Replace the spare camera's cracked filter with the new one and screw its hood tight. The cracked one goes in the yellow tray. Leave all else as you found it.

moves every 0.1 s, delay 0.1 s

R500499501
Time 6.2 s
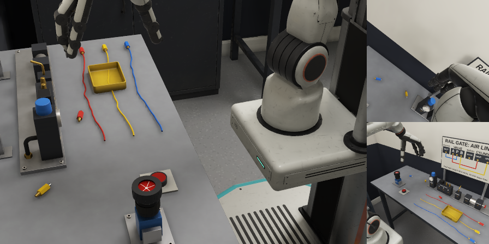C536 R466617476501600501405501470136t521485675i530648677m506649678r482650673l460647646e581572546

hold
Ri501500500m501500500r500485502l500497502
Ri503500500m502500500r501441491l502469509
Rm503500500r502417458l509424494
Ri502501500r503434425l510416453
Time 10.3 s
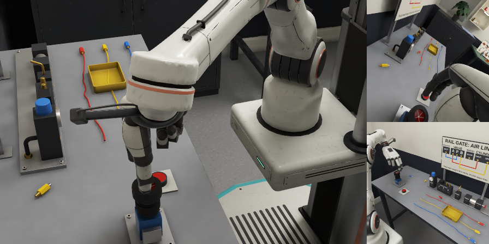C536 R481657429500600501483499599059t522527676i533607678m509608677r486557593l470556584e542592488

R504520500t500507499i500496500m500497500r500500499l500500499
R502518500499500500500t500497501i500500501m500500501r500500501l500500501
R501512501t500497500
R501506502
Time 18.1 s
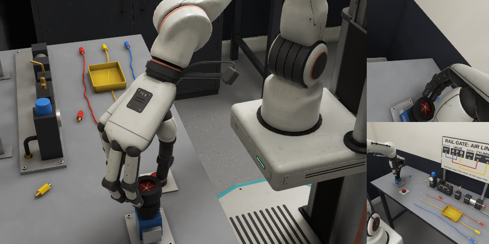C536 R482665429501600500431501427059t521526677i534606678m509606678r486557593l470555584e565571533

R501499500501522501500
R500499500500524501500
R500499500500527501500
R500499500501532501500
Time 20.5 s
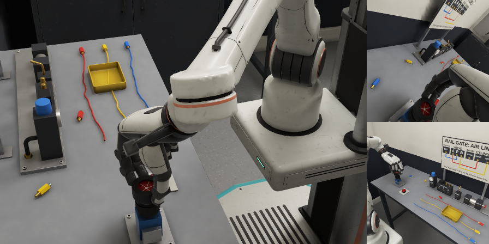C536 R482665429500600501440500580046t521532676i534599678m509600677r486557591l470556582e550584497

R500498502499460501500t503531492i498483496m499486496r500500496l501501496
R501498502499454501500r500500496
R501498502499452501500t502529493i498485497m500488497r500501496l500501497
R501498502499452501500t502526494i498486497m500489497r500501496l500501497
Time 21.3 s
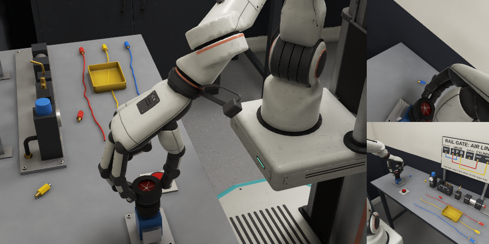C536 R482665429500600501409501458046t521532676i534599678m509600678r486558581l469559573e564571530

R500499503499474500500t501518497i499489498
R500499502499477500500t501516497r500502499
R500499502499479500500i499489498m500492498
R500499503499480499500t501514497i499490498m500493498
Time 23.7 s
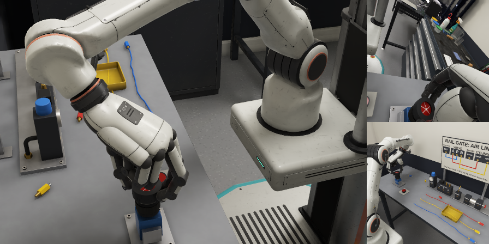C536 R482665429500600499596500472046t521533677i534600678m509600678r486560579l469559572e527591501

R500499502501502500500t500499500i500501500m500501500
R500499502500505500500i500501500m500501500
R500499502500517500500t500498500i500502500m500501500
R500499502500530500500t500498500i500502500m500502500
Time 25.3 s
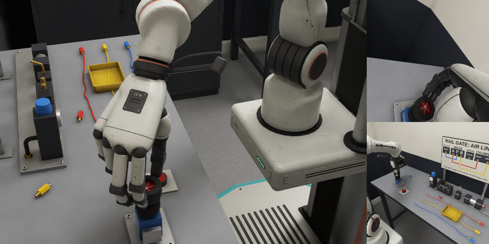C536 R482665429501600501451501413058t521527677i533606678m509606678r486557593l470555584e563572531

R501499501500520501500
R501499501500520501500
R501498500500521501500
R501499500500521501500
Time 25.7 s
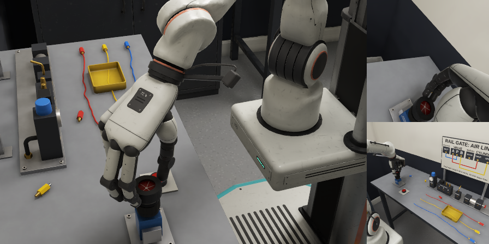C536 R482665429501600500429501429058t521527677i533606678m509606678r486557594l470555584e565571533

R501499501501523501500
R501500501501525501500
R500499500500529501500
R500499500501534500500
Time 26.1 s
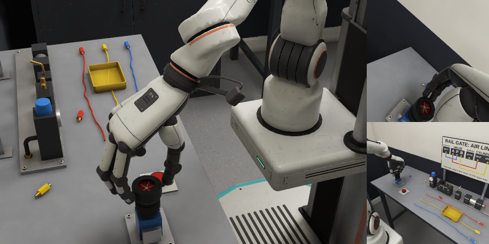C536 R482665429501600499408500460058t521527677i533606678m509606678r486557594l470555584e565571532

R500499500501538500500
R500500500501543500500
R500500500501546500500
R500500500502547500500
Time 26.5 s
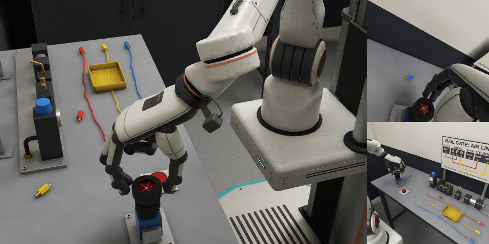C536 R482665429500600498402500520058t521527677i533606678m509606678r486557594l470555584e561573521

R501501500502547499500
R501501500501542499500
R500501500501536499500
R500501501501524499500
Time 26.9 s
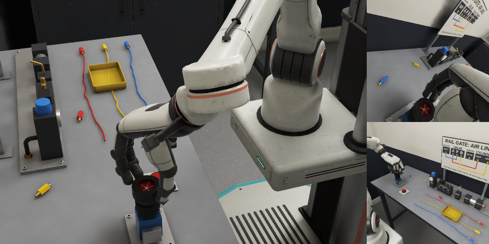C536 R482664429499600499440500580058t521527677i533606678m509606678r486557594l470555584e551582498

R500501501501510499500
R501500501501502499500
hold
Ri500498500m500499500
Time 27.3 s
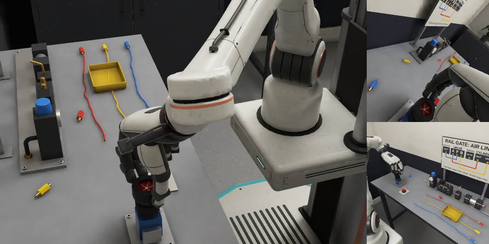C536 R482665429500600500448500585058t521527677i533606678m509606678r486557594l470555584e549584496

Rt500505500i500494500m500494500
Ri500494500
R500499501500499500500t500504500i500495500m500494500
Rt500500499i500498500m500499500
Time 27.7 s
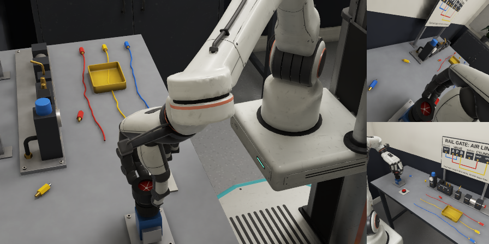C536 R482665429500600500447500585050t521530677i533601679m509601678r486557594l470555584e549584495

R501499501500498500500t501514497i499492498m500494497r500500498l500500498
R501499501500496500500t502527494i499486496m500488495r500500496l501500496
R501498501499487500500t503534491i498482495m499484494r500500496l501501496
R500498502499475500500r500500496l501501496
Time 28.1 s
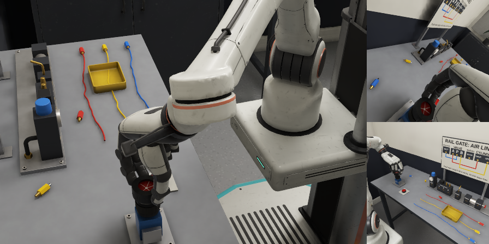C536 R482665429500600501442500582046t521532676i534599678m509599677r486557591l470555581e549584496

R500498502500463500500t503533491i498482496m499484495r500500496l501501496
R500498502500456501500t502532492r500500496
R501498502499453501500t502530492i498484496m500487496r499501496l500501497
R501498502499452501500t501527493i498486496m500488496r499501496l500501497
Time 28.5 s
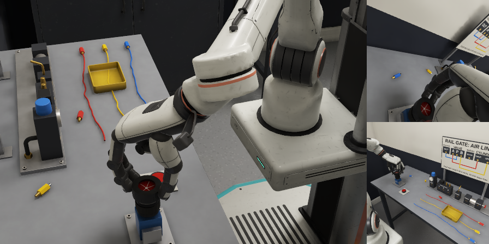C536 R482665429501600501407500536045t522532676i534599678m508598677r486557585l470557577e556576510

R501498502499454501500t501522495i499488497m501490497r500501496l500501497
R501498502499459501500t500521496i499489498m500491498r500501497
R501498502498463500500t500520496r500502498l500501498
R501498502498468500500m500491497
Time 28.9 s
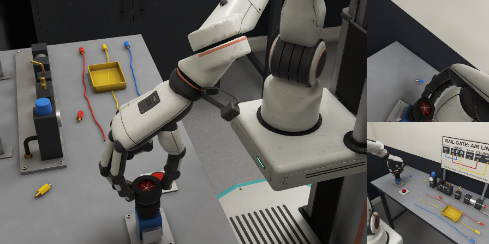C536 R482665429501600502407501463046t522533676i534600678m508599678r486559581l470558573e564572530

R500499502498473500500t500516497i499489498m500491497r499502499l500501499
R500499502499476500500t500515497i499490498m500492497r499502499
R500499502499477500500t500514497
R500499503499479500500m500493498
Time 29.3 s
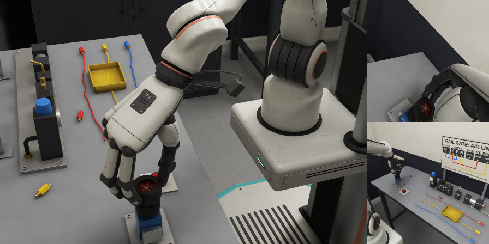C536 R482665429500600501426501433046t521532676i534600678m509600678r486561580l469559572e565571532

R500499503499480500500
R500499502499480499500t500516497i499489498m500492498
R500499502499479499500t500517496m500491497
R500499502499477499500
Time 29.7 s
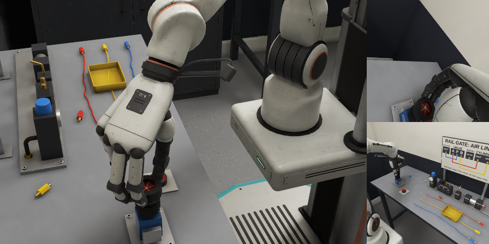C536 R482665429500600501450501413046t522532676i534600678m509600678r486561580l469559572e564571532

R500499502500476499500
R500499502500474499500t500516497
R500499502499471499500
R500499502499468499500
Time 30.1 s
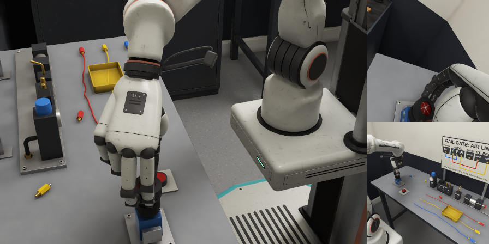C536 R482665429499600501487500401046t522533676i534600679m509600678r486561580l469559572e558572528

R500499502500464499500
R500499502501460499500
R499499502501457498500
R499499502501455498500t501515497m500492497
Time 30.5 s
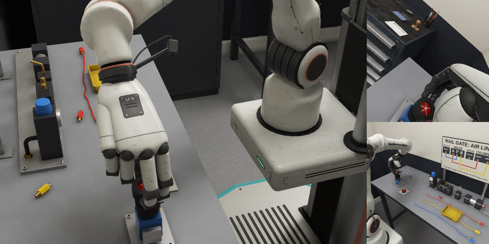C536 R482665429498600499552500414046t521532676i534600679m509600678r486561580l469559572e542578517

R499499502501454499500t501514497i498490497
R500500501502456499500
R500500501502464498500
R500499501502475498500t501519496i499487498m500489497
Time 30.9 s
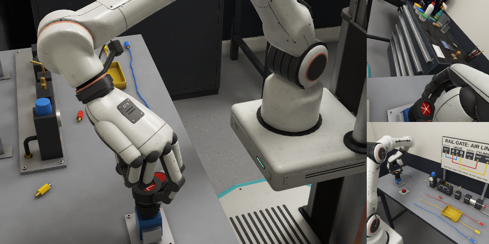C536 R482665429499600498590500457046t521532676i534600678m509600678r486561580l469559572e531586506

R500499501502489499500t502524494i498485497m500488496
Rt502525494m500487496
R500499502t501523495m500488497
Rt501522495i499486497m500489497
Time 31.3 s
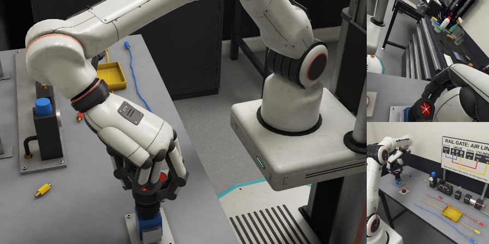C536 R482665429500600499596500472046t521533676i533600678m509600678r486561580l469559572e527591501

Rt501512497i499492498m500494498
Rt500501500i500499500m500499500
R500499502500501500500t500499500i500501500m500501500
R500499502500502500500t500499500i500502500m500501500
R500499502500509500500t500499500i500502500m500502500
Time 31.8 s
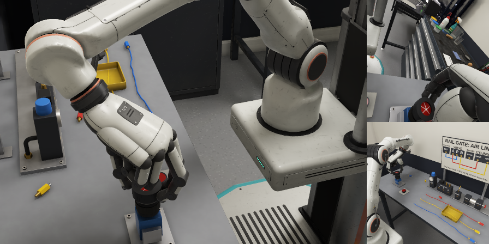C536 R482665429500600500596500471049t521531676i534602678m509601678r486561580l469559572e527591501

R500499502500523500500t501498500i499502500m500502500
R500499502500535500500t501496500i499504500m500504499r500499502l500499502
R501498502499542500500t500497500r500499505l501497508
R501498502498546501500i500502500m500502500r500498505l501498505
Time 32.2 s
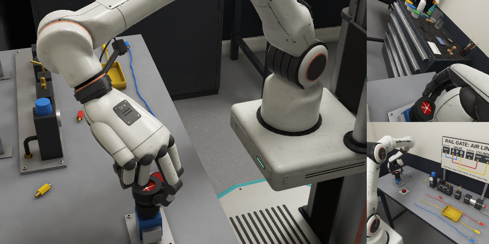C536 R481665429501600502577501436056t521528676i533606678m509605678r486560581l469558574e531586507

R501497502498547501500r500498509l502497505
R501497502498545501500l501498504
R502498502498541502500r500499506
R502498502498537502500l500500502
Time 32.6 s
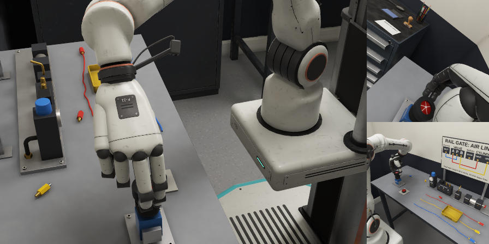C536 R482665429502600502518501402058t521527676i533607678m509606678r486558591l470555581e546576520

R502497501498533502500r500500502l500500502
R502498501499530502500
R501499501499526502500r500500501l501501502
R501498501499524501500
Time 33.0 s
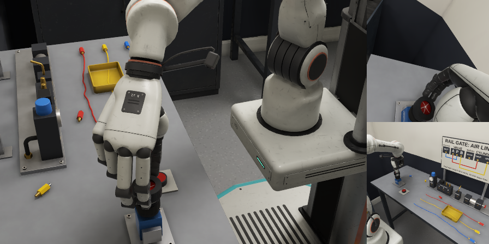C536 R482665429501600500465501406058t521527676i533607678m509606678r486558594l470555584e561572530

R502498501500522501500
R502498500500521501500
R501499500500521501500
R501499501500520501500
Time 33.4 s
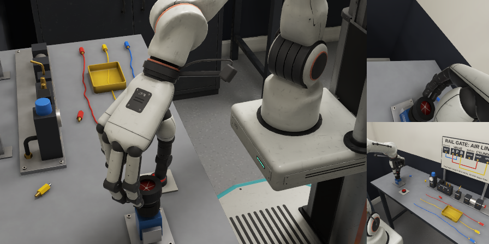C536 R482665429501600500435501424058t521527676i533607678m509606678r486557594l470556585e565571533

R501499501500520501500
R501499500501522501500
R501500500501524500500
R500500500501526500500
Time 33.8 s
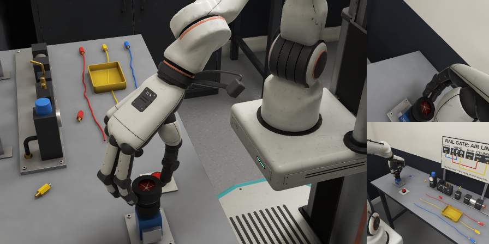C536 R482665429501600500416501445058t521527676i533607678m509606678r486557594l470556585e565571533

R500499501501531501500
R500499500501537501500
R500500500501540500500
R500500500501543500500
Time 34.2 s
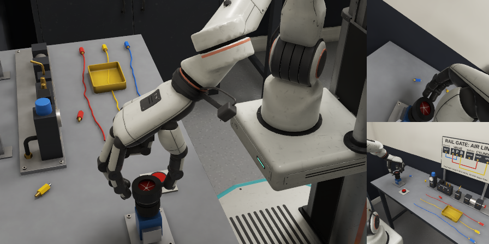C536 R482665429501600499400500493058t521527676i533607678m509606678r486557594l470556585e563572527

R501500500501546500500
R501501500502547500500
R500501500502547499500
R500501500501539499500
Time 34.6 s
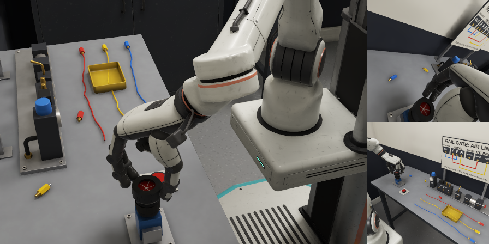C536 R482665429499600499420500560058t521527676i533607678m509606678r486557594l470556585e556577509

R500501501501531499500
R501501501501518499500
hold
hold
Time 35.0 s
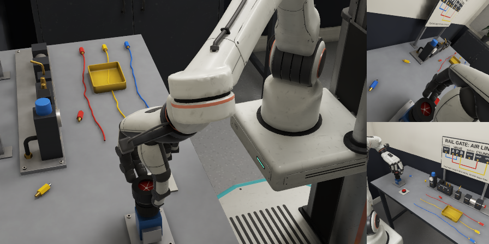C536 R482665429499600500448500585058t521527676i533607678m509606678r486557594l470556585e549584496

hold
Rt500502500i501496500m500497500
R500498501t500505500i501494500m500495500
R500498501500499500500i500494500m500495500
R500499502500498500500t500504500i500495500m500495500
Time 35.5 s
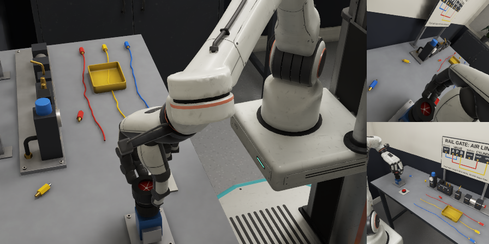C536 R482665429500600500447500585051t521530676i534602678m509602678r486557594l470556585e549584495

R501499502500497500500t500505499i499496499m500498499
R501499501500494500500t501518496i499491497m500493497r500500496l500500497
R501499501500483500500t502530492i498485496m499488495l501500496
R501498502500470500500t502533491i498483496m499486495r500500496
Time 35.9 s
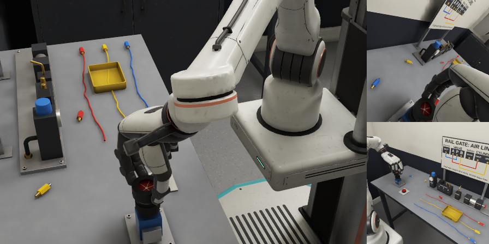C536 R482665429500600500440500580046t522532676i534599678m509599677r486557592l470556583e550583497

R501498502499460500500t502533491i498482496m499485496r500500496l501501496
R501498502499454500500r500500496
R501498502499452501500t502532491i498483496m500486496r500501496l501501497
R501498502499451501500t501528493i498485497m500488497r500501496l500501497
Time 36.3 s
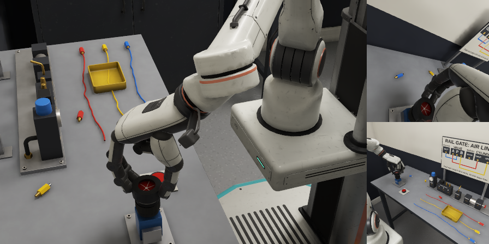C536 R482665429501600501404501530044t522533676i534599678m508598677r486557587l470557578e557576512

R501498503499455501500t501524494i499487497m500490497r500501496l500501497
R501499503498461500500t500522495i499488497m500491497r499501496l500501497
R501499503498465500500t500519496i499489498m500492498r499501497l500501497
R500499503498470500500t500517497i498490498m500493498r499502498
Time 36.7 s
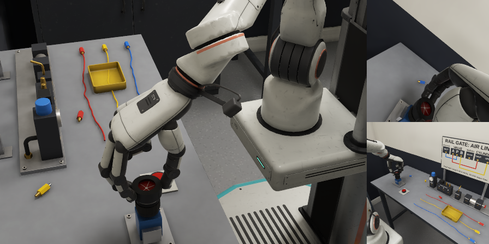C536 R482665429501600501407501464045t522533676i534599678m509599678r486558582l470558574e563572528

R500499502499474500500t500516497r500502498l500501499
R500499502499476500500t499515497i499490498m500493498
R500499503499478500500t499514497i499491498r500502499
R500499503499480500500m500494498
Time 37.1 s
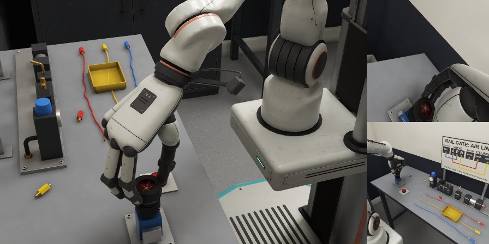C536 R482665429500600501428501430045t522533676i534600678m509600678r486560580l469559572e565571533

R500499502499480499500t499513497
R499499502499479499500t499514497i499490498m500493498
R499499503499478499500t500516497i499489498m500492498
R499499503500477499500t500517496m500491497
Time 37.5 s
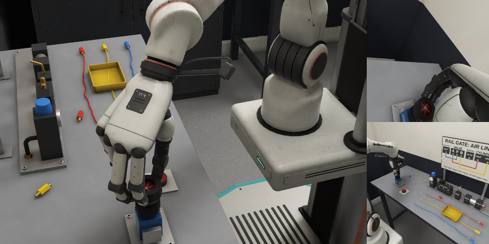C536 R482665429499600501458500409046t521533676i534600678m509600678r486561580l469559572e562572531

R499499502500475499500
R499499502499472499500m500491497
R499499502499470499500t500515497m500492498
R499499502500467499500
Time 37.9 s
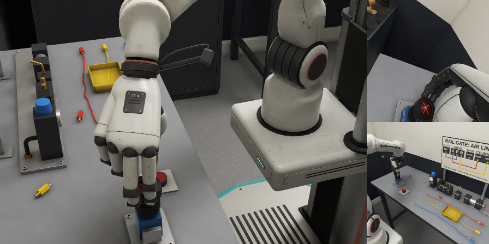C536 R482665429499600500492500400045t522533676i534600678m509600678r486561580l469559572e557572528

R499499501501463499500
R499499501501459499500
R499500502501456499500
R499500502501453499500t500514497i498491498m500493498
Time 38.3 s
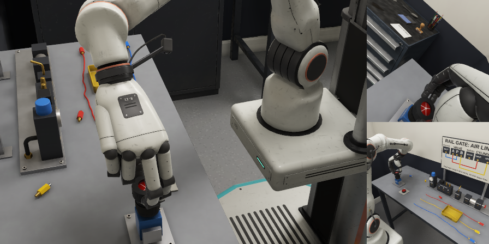C536 R482665429498600499557500418045t521533676i534600678m509600678r486561580l469559572e540579515

R499500501502454498500t500513497
R499500501502460498500
R500500501502467499500
R500500501502480499500t500515497i499490498m500492498
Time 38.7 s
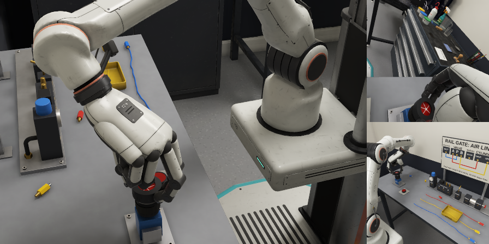C536 R482665429499600498594500466046t521533676i534600678m509600678r486561580l469559572e528589503

Rt500517496i499489497m500492497
hold
Rm500491497
Rt501516497i499490498m500492498
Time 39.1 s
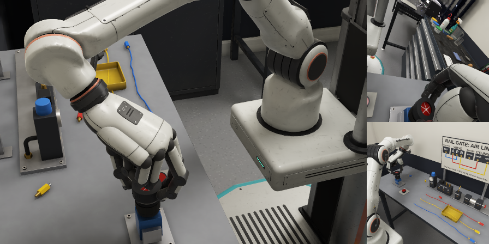C536 R482665429500600500596499472045t520533676i534599678m509600677r486561580l469559572e526591501

Rt500507499i499496499m500497499
Rt500499500i500501500m500501500
R500499502500502501500t500499500i500501500m500501500
R500499502500504500500t500498500i500501500m500501500
R500499502500514500500t500498500i500502500m500502500
